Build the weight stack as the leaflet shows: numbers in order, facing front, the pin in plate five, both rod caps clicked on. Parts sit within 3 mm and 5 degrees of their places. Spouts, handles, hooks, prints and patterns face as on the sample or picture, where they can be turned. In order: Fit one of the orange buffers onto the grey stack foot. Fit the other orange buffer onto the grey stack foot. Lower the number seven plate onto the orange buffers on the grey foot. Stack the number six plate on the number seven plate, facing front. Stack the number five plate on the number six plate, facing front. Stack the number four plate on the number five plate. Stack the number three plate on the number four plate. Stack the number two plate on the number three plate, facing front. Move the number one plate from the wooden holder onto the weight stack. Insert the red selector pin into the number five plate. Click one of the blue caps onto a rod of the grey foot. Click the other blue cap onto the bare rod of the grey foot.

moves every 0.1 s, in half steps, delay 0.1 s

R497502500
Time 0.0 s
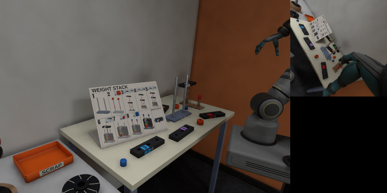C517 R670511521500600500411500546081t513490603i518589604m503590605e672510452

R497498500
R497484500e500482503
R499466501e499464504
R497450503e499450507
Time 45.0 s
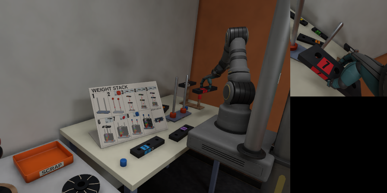C517 R604574562496600498449500586048t513509605i517568605m503571605e602493475

R430392491496484503500
R426396491498484504500
R417406491498484504500
R408416491498484504500
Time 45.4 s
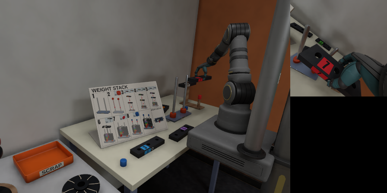C517 R592555560495600496441500580048t513509605i517568605m503571605e599489468

R400434489498484504500
R397456490498486504500
R409484489499490502500
R425508493499494502500
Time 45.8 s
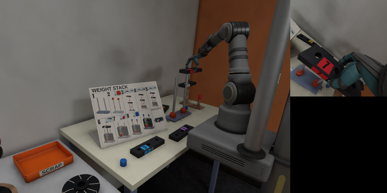C517 R575544559494600494433500574048t513509605i517568605m503571605e596489466

R453522496
R474522498499498502500
R490512497
R499502497
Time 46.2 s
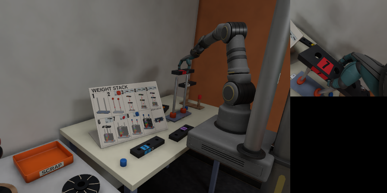C517 R564547558493600493431500572048t513509605i517568605m503571605e594489467

hold
hold
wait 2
R503492499
hold
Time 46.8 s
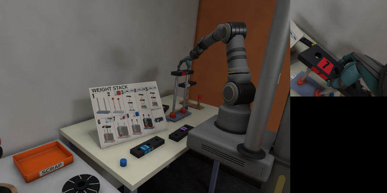C517 R564548558493599493431500572048t513509605i517568605m503571605e594489467

R503490499
hold
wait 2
R501494498
R501500503
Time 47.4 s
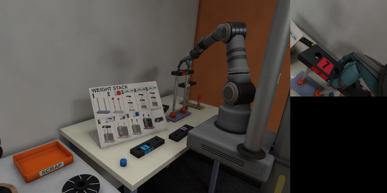C517 R564548558493599493431500572048t513509605i517568605m503571605e594489467

R500506504
R500510504
R499512502
R500514500
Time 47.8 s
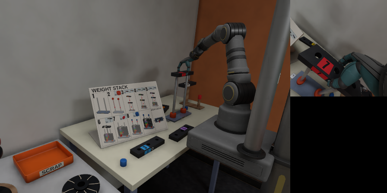C517 R564551559493599493431500572048t513509605i517568605m503571605e594490468

R501516498
R501524498
R501534498
R500542500
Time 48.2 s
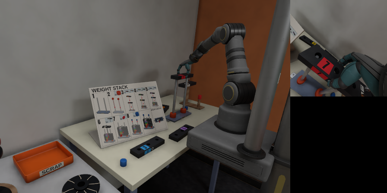C517 R564555559493599493431500572048t513509605i517568605m503571605e594490469

R501544498
R501546498
R501546498
R501546498
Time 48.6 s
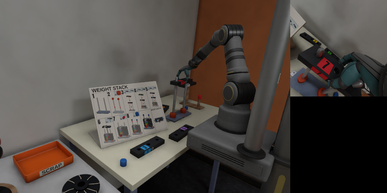C517 R564565559493599493431500572048t513509605i517568605m503571605e594491472

R501546498
R501548498
R500548500
R500546500
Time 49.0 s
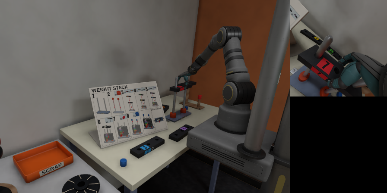C517 R564575559493599493431500572048t513508605i517568605m503571605e593493475

R500544500
R501546498
R501548498
R501548498
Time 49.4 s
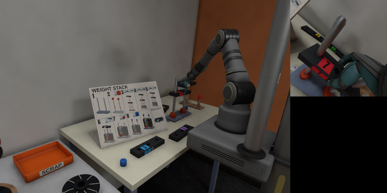C517 R564584559493599493431500572048t513508605i517568605m503570606e593496479

R501546498
R500544500
R500544500
R500546500
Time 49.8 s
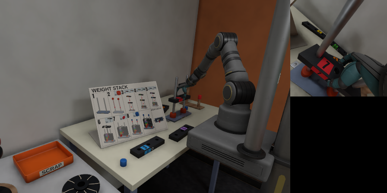C517 R563594559493599493431500572048t513508605i517568605m503570605e594499484

R501546498
R501546498
R500546500
R498546499
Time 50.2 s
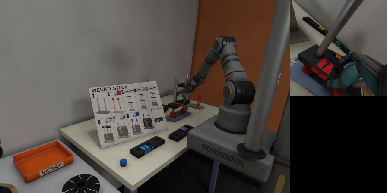C517 R564603559493600493431500572048t513508605i517568605m503570605e595503489

R501546498
R499538497
R500526500
R498510499500500500500
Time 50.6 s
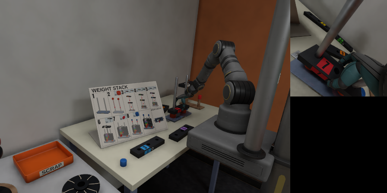C517 R563613559493599493431500572048t513508605i517567605m503570605e597508493

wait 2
R501508498t502532493i500481496m501488497
R501506498t500511499i500493499m500496499
Rt500499500i500501500m500501500
R501504498t500499500i500501500m500501500
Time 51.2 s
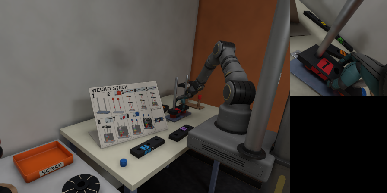C517 R563613559493600493431500572050t513507605i517568605m503571605e598510494

R501502498t500499500i500502500m500502500
R501500498t500499500i500502500m500502500
R499490497t500494499i500505500m500505500
R498476499t500491499i500511500m500510500
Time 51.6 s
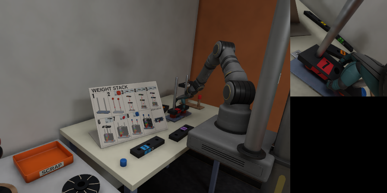C517 R564613559493599493431500572055t513505605i517571605m503573605e598509494

R500444500500502500500t500493500i500511500
R500414500500504500500t500497500i500506500m500504500
R501390498500510500500i501500500m500499500
R501380498500514500500t500501500
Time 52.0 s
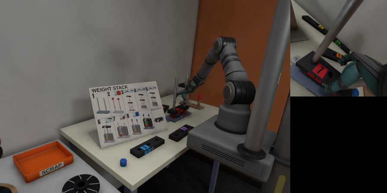C517 R563602559493600493432500573072t513497604i517582605m503582605e596504489

R501376498498520499500i500499500
R503374499499524497500
R503374499501532498500t500501500
R505378498501538498500
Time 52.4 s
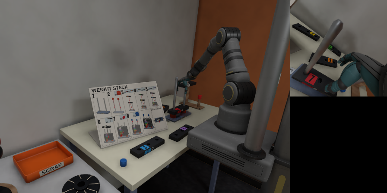C517 R564579558493600494442501581070t513498604i518580605m503580605e593494476

R505388498500542500500
R505400498500544500500
R507416499501544498500
R510432498501546498500
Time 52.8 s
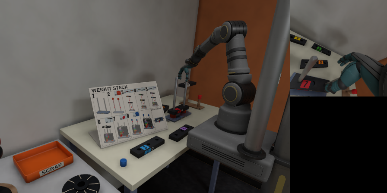C517 R565558558492600497465500594069t513499604i517580605m503580605e592488464

R513446497499546497500
R514458498499546497500
R514466498501544498500
R515476497501544498500
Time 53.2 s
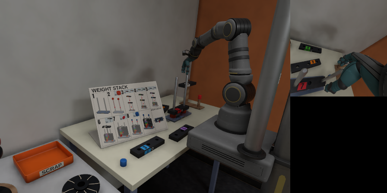C517 R567548557493600499492501600069t513499604i517580605m503580605e592486458

R518484496501546498500
R518490496499546497500
R520498497499546497500
R519502498498544499500
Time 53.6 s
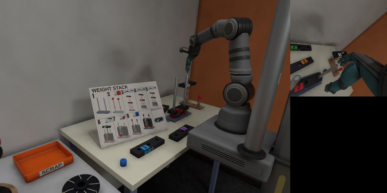C517 R571545557494600501520500598069t513499604i517580605m503580605e592486455

R521506499500542500500
R519508498501538498500
R515510497501530498500
R510510498498522499500
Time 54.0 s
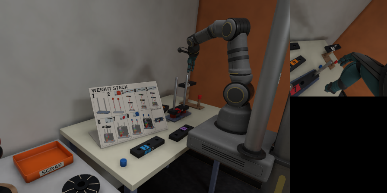C517 R574545556495600502544500590069t513499604i517580605m503580605e590486456

R505508498498512499500
R502504501
hold
hold
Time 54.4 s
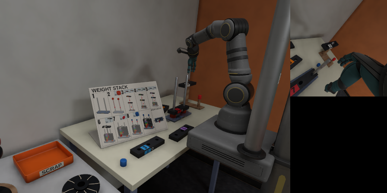C517 R575546556496600502551500586069t513499604i517580605m503580605e589487457

hold
hold
R498504504
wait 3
R500504500
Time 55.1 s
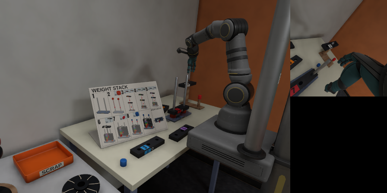C517 R575546556496600502551500586069t513499604i517580605m503580605e589487457

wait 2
B507502500
B518506500
B531511500
B542516500
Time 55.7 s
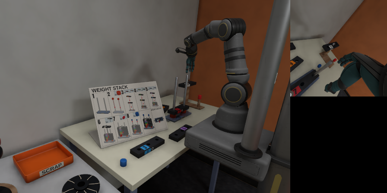C517 R571546558496600502551500586069t513499604i517580605m503580605e586487459

B551519501
B557520501
B560521500
B559521500
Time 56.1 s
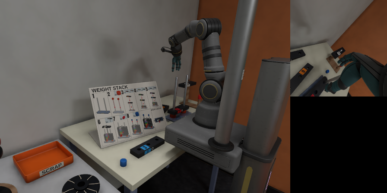C517 R549546567496600502551500586069t513499604i517580605m503580605e566487467

B555520500
B549518501
B541515500
B530511500
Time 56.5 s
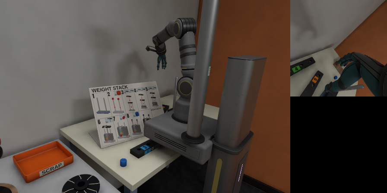C517 R526546577496600502551500586069t513499604i517580605m503580605e543487477

B517506500
hold
hold
hold
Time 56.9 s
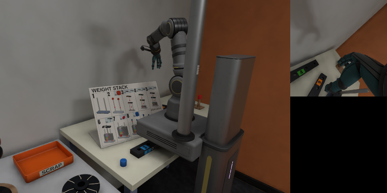C517 R520546579496600502551500586069t513499604i517580605m503580605e535487481

hold
hold
R500506500500504500500
R502508501500510500500
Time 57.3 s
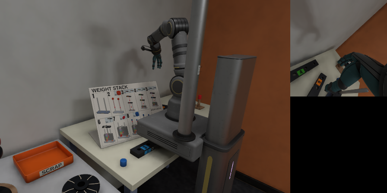C517 R521546579496600502551500586069t513499604i517580605m503580605e535487481

R504512502500520500500
R504516502498530499500
R504522500499538497500
R504524500499540497500
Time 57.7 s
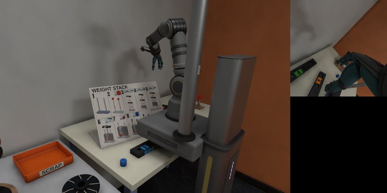C517 R521548579496600502562501578069t513499604i517580605m503580605e533487482

R506526501501542498500
R508526502500542500500
R509530500498544499500
R511532501498542499500
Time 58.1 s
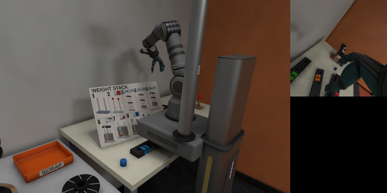C517 R523552579498600503580500559069t513499604i517580605m503580605e527490486

R511538501498542499500
R514540503498542499500
R516548504498544499500
R518554505500544500500
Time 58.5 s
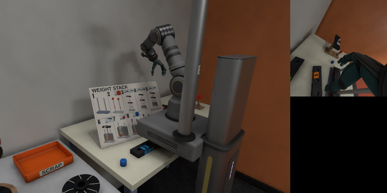C517 R525559579499600502593500536069t513499604i517580605m503580605e521495491

R521566504500542500500
R521574502500542500500
R522586500498542499500
R522594498497542501500
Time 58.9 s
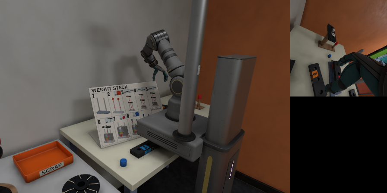C517 R528571580500600502600500509069t513499604i517580605m503580605e516501499

R522602496497542501500
R523606494497542501500
R522612491500542500500
R522616491500542500500
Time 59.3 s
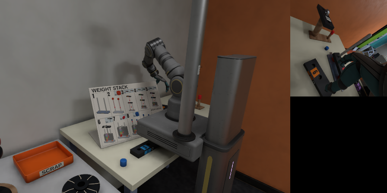C517 R532589579500600501598500482069t513499604i517580605m503580605e513511507

R520612492500540500500
R519604494499534502500
R514582494499526502500
R509558496500516500500
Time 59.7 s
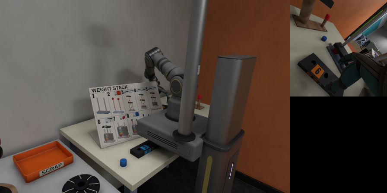C517 R536608578500600500591500460069t513499604i517580605m503580605e512523516

R504530497
hold
R502504501
hold
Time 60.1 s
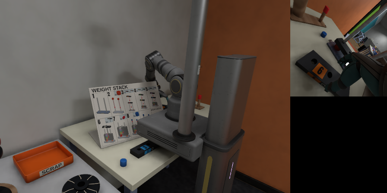C517 R537614577500600500589500455069t513499604i517580605m503580605e513528518

hold
R498514499
R497526496
R497540496499500502500
R499546497
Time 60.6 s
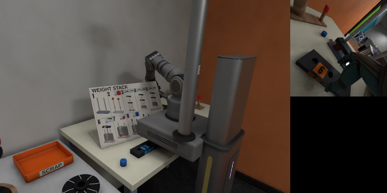C517 R537616577500600500589500455069t513499604i517580605m503580605e513529519

R500544500
R500536500
hold
R500510500
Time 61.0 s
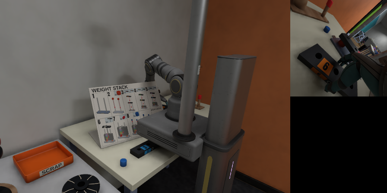C517 R536623577500600500589500455069t513499604i517580605m503580605e513534520

hold
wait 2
Rt499507500i500495500m500495500
hold
Rt500507500i500495500m500495500
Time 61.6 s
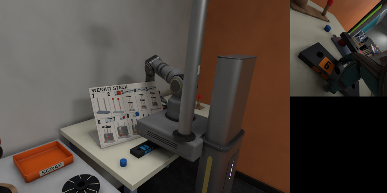C517 R536624577500600500589500455067t513500604i517579605m503579605e513535521

Rt500506500i500495500m500495500
Rt500506500i500495500m500495500
Rt500501500i500495500m500495500
Ri500495500m501500500
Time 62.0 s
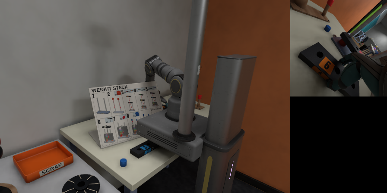C517 R536624577500600500589500455053t513507604i517572605m503573605e513535521

Rt501515499i500491500m500495499
R500502500t502532494i500483498m500490498
Rt504543488i500475495m500486497
R502500501m500486497
R503496499t504541487i499473494m500484497
R503488499
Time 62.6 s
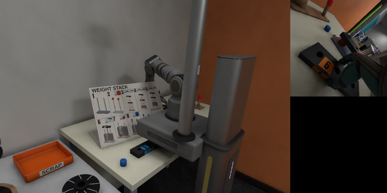C517 R536624577500600500589500455048t513510604i518569605m503572605e513535520

R502480501
R502470501
R502460501
R501462498
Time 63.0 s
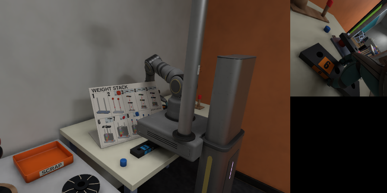C517 R536622577500600500589500455048t513510605i516569605m503572605e513533520

R500464500
hold
hold
hold
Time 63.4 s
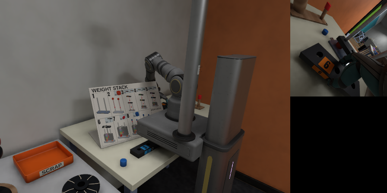C517 R537617577500600500589500455048t514510605i516569605m503572605e513530519

Rt502541486i501473494
hold
hold
R502492496
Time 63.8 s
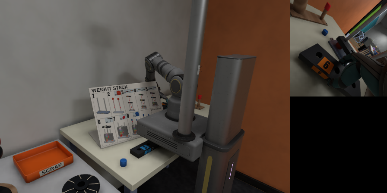C517 R537617577500600500589500455048t513510605i518569605m503572605e513530519

hold
hold
hold
R500482500501498498500
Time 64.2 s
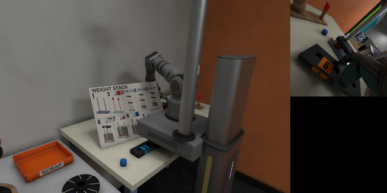C517 R537617577500600500589500455048t513510605i518569605m504572606e513530519

R501470503501496498500
R502448505500488500500
R503428511500482500500
R505404516500472500500
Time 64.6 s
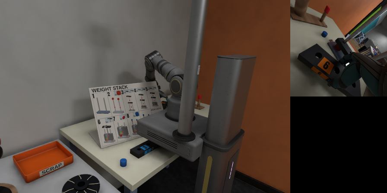C517 R537613577500600500591500458048t513510605i518569605m504572606e513527518

R507388522503464499500
R508376524503458499500
R509372525502454501500
R509372525500454500500
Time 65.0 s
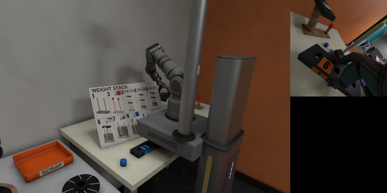C517 R538596581500600500597500477048t512510605i518569605m504572606e513517512

R512376524500454500500
R512382524503454499500
R516388522503454499500
R519396519503456499500
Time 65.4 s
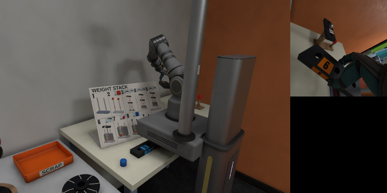C517 R540574586500600501600500506048t512510605i518569605m504572606e518506505

R523404516502456501500
R528412515502456501500
R532420512502454501500
R538430509502454501500
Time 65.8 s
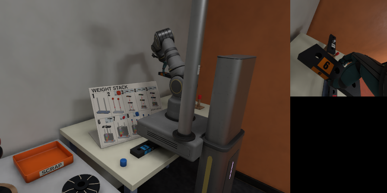C517 R544557589499600501594500534048t512510605i518569605m504572606e524498499

R542440506502454501500
R543450500503454499500
R539460493502454501500
R533468488502456501500
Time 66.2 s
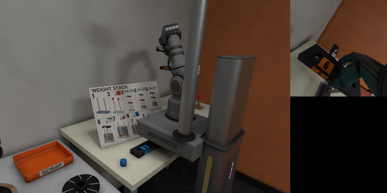C517 R551547591498600501580500560048t512510605i518569605m504572606e531492494

R527472483502456501500
R524476479502456501500
R520480474502454501500
R518484473500454500500
